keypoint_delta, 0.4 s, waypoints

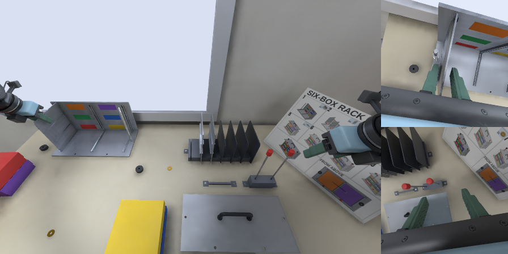R 344 322 235, 0 93 36, 100 0 0, 66. L -610 422 477, 1 91 42, 100 0 -1, 24. Base. Head 0 44. Camera 591, 0 69 72, 100 0 0

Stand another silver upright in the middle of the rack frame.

R500500500 L518460480500499502500498503 B500500500 E499500
